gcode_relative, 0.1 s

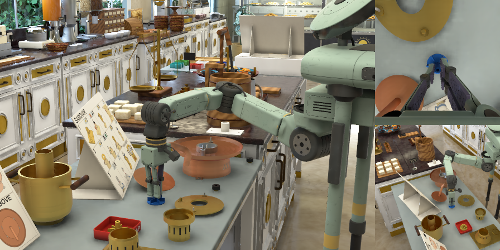R 617 289 39, 0 0 -100, 8 100 0, 12. Base. Camera -338 1616 668, 52 -82 -25, -84 -54 0

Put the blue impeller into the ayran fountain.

G91 G1 X0.0 Y0.0 Z14.5 A0.0 B0.0 C0.0 S0.0
